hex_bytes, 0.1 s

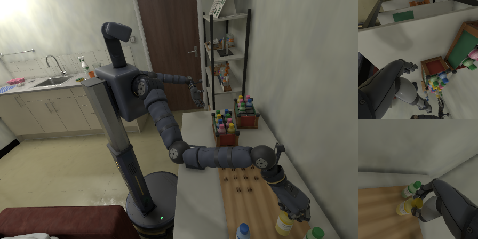R 286 603 309, 0 100 0, 71 0 -71, 20, tips 14 28 124, 24 62 125, 6 64 125, -10 41 57, -21 40 53. L 107 600 1197, 44 -7 -90, 4 -99 9, 96, tips 15 12 123, 21 -106 124, 4 -106 125, -13 -107 122, -28 -104 102. Base. Camera 1572, -7 54 84, 99 13 0

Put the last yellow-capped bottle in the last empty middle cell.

8F37537B57FA7F97E2F158008008008008008008008008007F48087FC7FB80A7E7800800800800800800000800800800800800800800800800800800800800800800800800800
